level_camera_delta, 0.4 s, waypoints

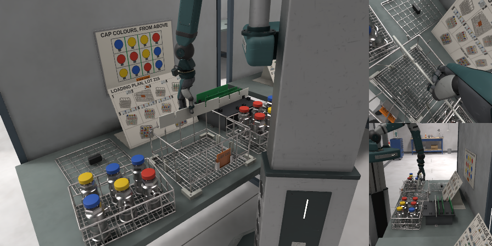R 13 458 972, 46 76 -46, -50 65 57, 0, tips 20 60 115, 23 69 97, 5 71 103. Base. Camera 1443, -3 46 89, 100 6 0

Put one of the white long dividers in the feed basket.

R506629501502496505500t502510493i500499501m500499501 B500500500
